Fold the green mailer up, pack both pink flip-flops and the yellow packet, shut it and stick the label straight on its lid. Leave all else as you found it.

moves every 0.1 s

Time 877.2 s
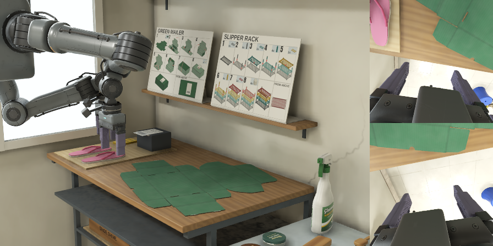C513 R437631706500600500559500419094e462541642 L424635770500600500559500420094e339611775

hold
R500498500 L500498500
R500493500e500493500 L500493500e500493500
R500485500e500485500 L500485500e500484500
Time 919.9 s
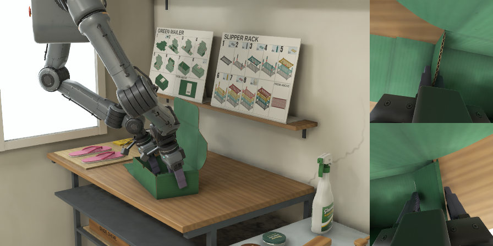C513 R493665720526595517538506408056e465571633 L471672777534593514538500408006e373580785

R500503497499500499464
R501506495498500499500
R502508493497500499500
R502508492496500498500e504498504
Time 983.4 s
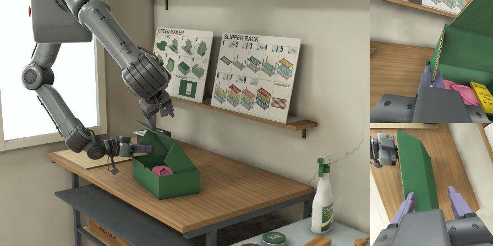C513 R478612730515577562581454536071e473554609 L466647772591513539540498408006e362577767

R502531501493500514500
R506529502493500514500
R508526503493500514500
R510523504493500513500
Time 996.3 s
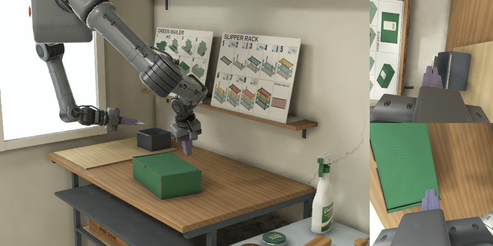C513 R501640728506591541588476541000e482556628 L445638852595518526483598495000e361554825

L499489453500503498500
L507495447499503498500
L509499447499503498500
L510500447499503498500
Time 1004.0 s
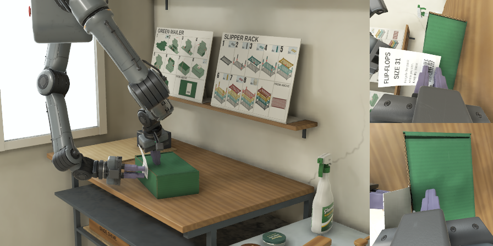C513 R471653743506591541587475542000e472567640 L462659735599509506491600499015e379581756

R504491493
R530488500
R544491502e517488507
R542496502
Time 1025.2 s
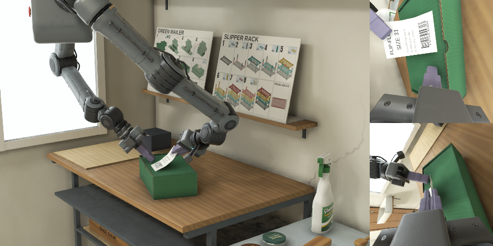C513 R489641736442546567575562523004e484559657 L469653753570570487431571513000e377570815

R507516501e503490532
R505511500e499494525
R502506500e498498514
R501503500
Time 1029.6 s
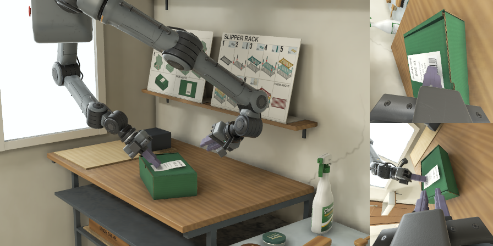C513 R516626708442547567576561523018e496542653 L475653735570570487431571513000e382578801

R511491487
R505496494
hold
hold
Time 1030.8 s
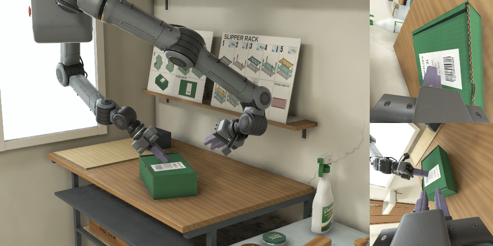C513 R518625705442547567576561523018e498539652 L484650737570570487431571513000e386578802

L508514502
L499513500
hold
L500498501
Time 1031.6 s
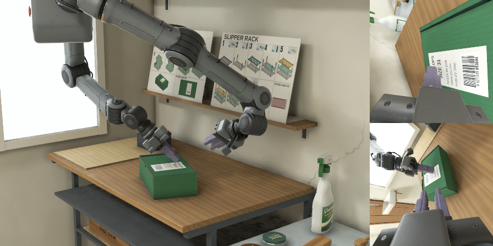C513 R518625705442547567576561523018e498539652 L494650740570570487431571513000e391579801

L508514503
L499512500
L499508500
hold
hold
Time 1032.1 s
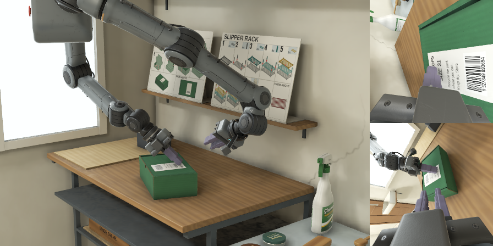C513 R518625705442546567576561523018e498539652 L494652740570570487431572513000e393579800

L499501499
L500495497
L502494488
L505497481
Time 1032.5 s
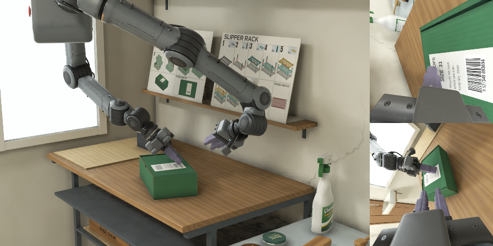C513 R518625705442546567576561523018e498540652 L495651738570571487431571513000e394579799

L504504486
L501508495
L500507500
L499505500
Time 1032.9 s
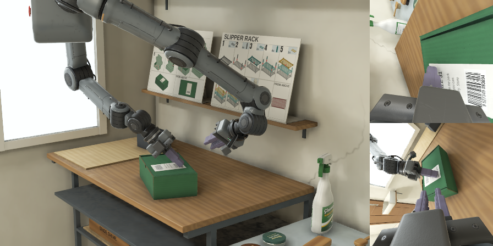C513 R518625705442546567576561523018e498539652 L496652734570570487431571513000e395581796

L499500500
L495495499
L481495495
L470498492
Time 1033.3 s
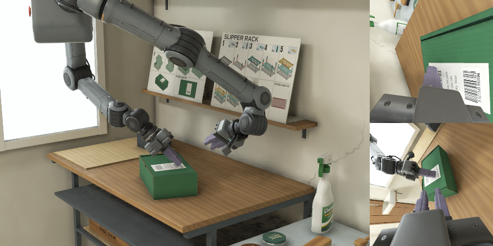C513 R518625705442547567576561523018e498539652 L492651733570571487431571513000e393580797

L477505495
L491509498
L500508500
hold
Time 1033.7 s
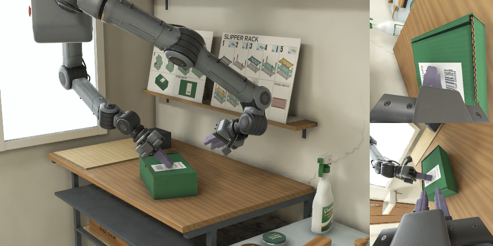C513 R518625705442547567576561523018e498539652 L486653732570570487431571513000e389580796

L499500500
L496495499
L482495495
L471498492
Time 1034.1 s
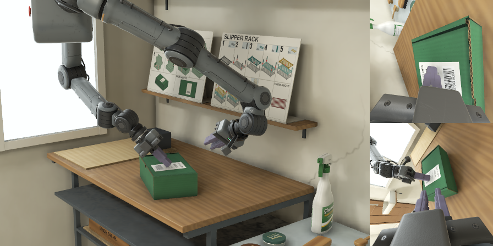C513 R518625705442547567576561523018e498539652 L485651731570571487431571513000e387580797

L477504493
L492509498
L500508500
hold
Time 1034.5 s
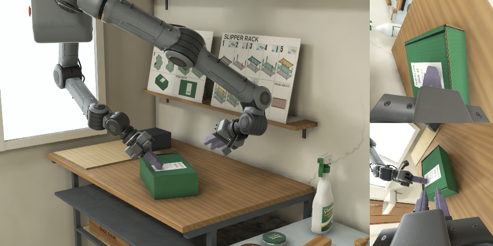C513 R518624705442547567576561523018e498539652 L477653729570570487431571513000e384579796

L499500501
L498495505
L494494522
L491497536
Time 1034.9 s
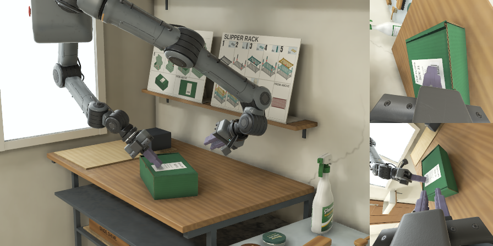C513 R518625705442547567576561523018e498539652 L476651733570571487431571513000e383578800

L493504528
L497509510
L499508500
hold
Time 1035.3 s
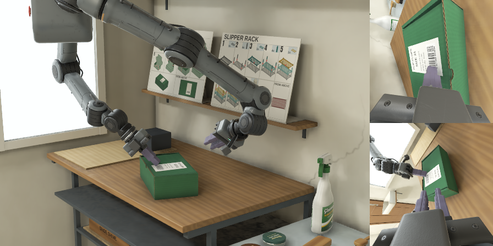C513 R518625705442547567576561523018e498539652 L474653741570570487431571513000e381575806

L500500500
L503494500
L518493504
L530496508
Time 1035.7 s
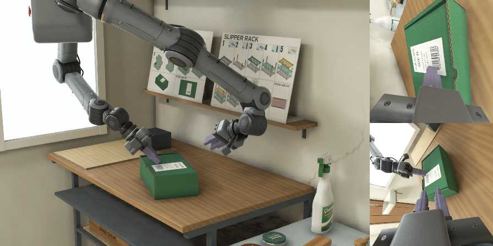C513 R518625705442546567576561523018e498539652 L477651741570571487431571513000e383575806

L524503507
L509508502
L500508500
hold
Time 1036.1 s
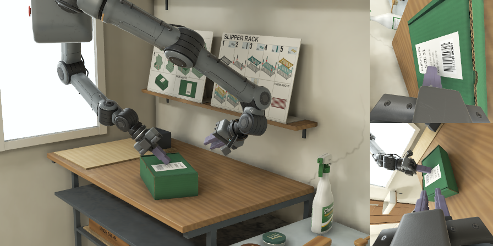C513 R518625705442546567576561523018e498539652 L483653743570570487431571513000e386576805

L500500500
L503495501
R500500500 L518493505
L530496508
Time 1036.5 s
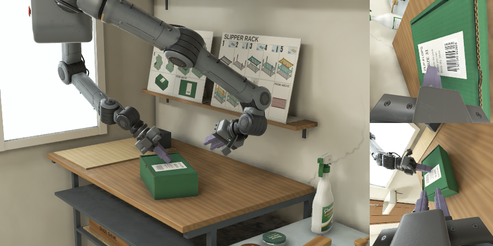C513 R518625705442547567576561523018e498539652 L485651743569571487431571513000e388576806

L524503506
L508508502
L499508500
L499506500
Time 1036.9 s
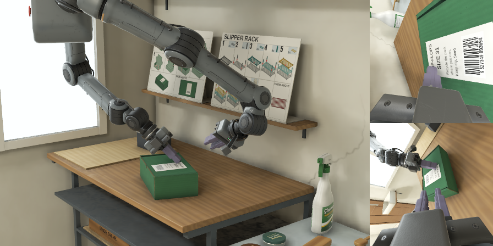C513 R518625705442546567576561523018e498539652 L493652746570570487431571513000e392577805

hold
hold
L498498500
L496489500
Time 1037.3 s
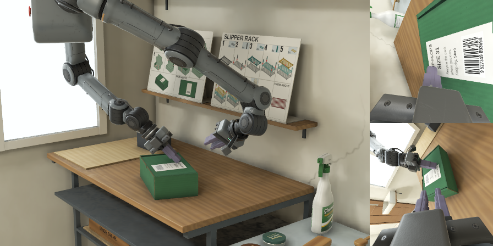C513 R518625705442547567576561523018e498540652 L493651745570570487431571513000e392577805

L491477502
L487472506
L483475510
L483481510
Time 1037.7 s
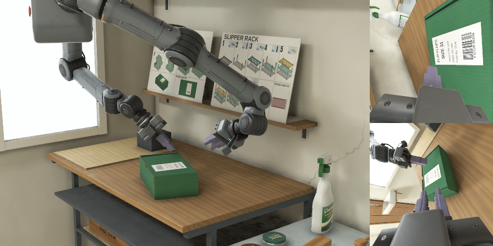C513 R518625705442547567576561523018e498539652 L486641749569571487430571513000e387573812

L490489506
hold
hold
hold
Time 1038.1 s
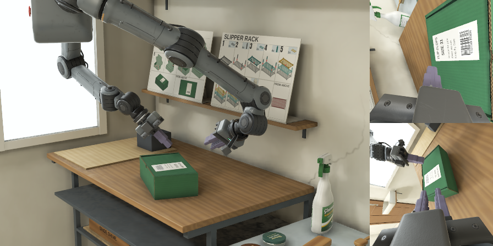C513 R518625705442547567576561523018e498539652 L485639749570571487431571513000e385571814

R500500500500500500540 L489491510500500500540
R500500500500500500540 L477482519500500500540e486480527
R499500501500500500540 L470479525500500500540
R500500501500500500540 L470480526500500500540
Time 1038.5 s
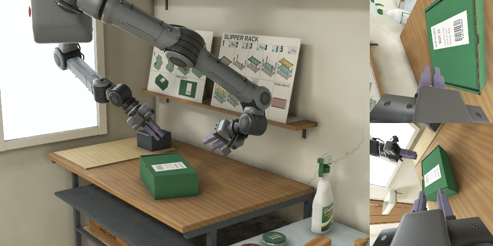C513 R518625705442547567576561523033e498540652 L475631758569571487430571513016e380564824

R500500500500500500534 L471483525500500500540
L474488525500500500537
L478491522
L482493518
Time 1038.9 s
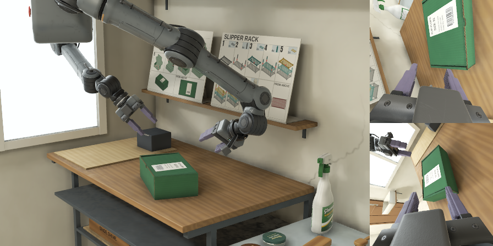C513 R518625705442547567576561523060e498540652 L464626768569571487430571513060e373550835

L490496510
L497499503
R501500499
hold
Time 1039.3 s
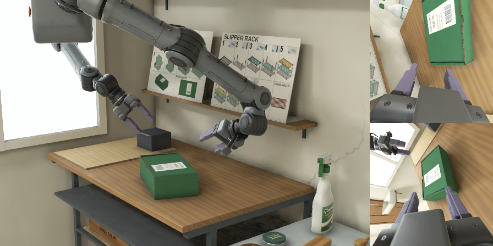C513 R518625705442547567576561523060e498540652 L463625770569571487430571513060e373547838

hold
hold
hold
hold
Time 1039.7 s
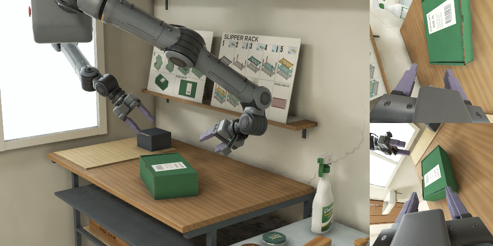C513 R518625705442547567576561523060e498540652 L463625770569571487430571513060e373547837

hold
hold
hold
hold
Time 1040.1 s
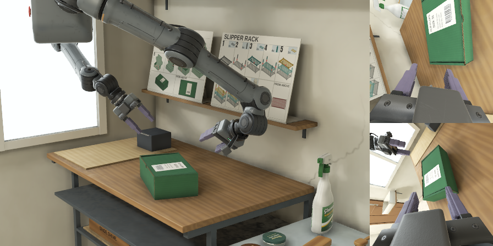C513 R518625705442547567576561523060e498540652 L463625770569571487430571513060e373547837

done
